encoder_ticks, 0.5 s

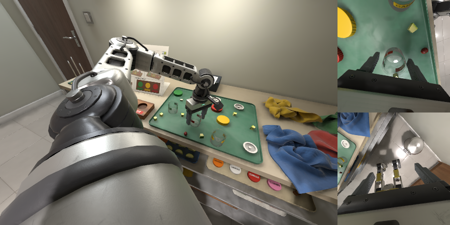R joints 133 41 -103 105 -55 98 -117, 372 -156 315, 0 0 -100, 0 -100 0, 110. L joints 104 76 -120 109 -92 74 -57, 383 375 36, 0 0 -100, -100 0 0, 76. Torso joints 381. Base. Head 63 42. Camera 79 74 441, 34 66 -67, 89 -46 0
3560,2509,881,3238,1423,3160,715,110,3230,2911,686,3287,1000,2886,1396,76,381,0,0,2048,2759,2522

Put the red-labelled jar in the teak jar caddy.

3560,2509,881,3238,1423,3160,715,110,3229,2911,686,3287,1000,2885,1396,44,381,0,0,2048,2758,2522
